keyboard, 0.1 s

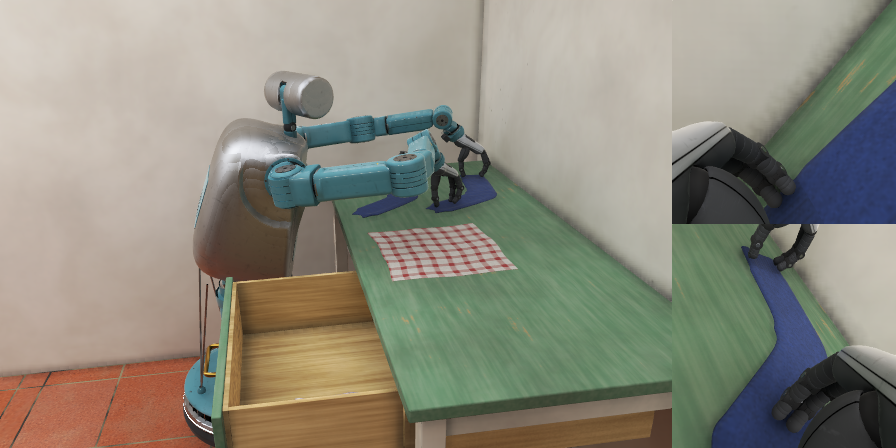R 304 628 1728, 0 100 0, 84 0 54, 46, tips 15 16 125, 21 77 126, 4 77 125. L 444 629 1994, 0 100 0, -100 0 3, 47, tips 15 -16 124, 21 -78 125, 4 -77 126. Base. Camera 1451, -2 37 93, 100 4 0

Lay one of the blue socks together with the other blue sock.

R> f2 x1 L> f2 x1
